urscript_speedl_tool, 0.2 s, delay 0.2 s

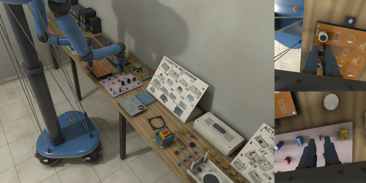R -93 1021 1434, -1 100 1, 81 0 59, 21. L -363 1031 1520, 0 100 0, 81 0 58, 17. Base. Camera 1068, 3 65 76, 100 -4 0

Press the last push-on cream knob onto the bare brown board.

speedl(in_tool([0.000, 0.000, 0.000, 0.00, 0.00, 0.00]), a=5) # right
rq_move(199) # right
speedl(in_tool([-0.002, 0.000, 0.014, 0.00, 0.00, 0.00]), a=5) # left
rq_move(254) # left
set_base([0.000, 0.000, 0.00])
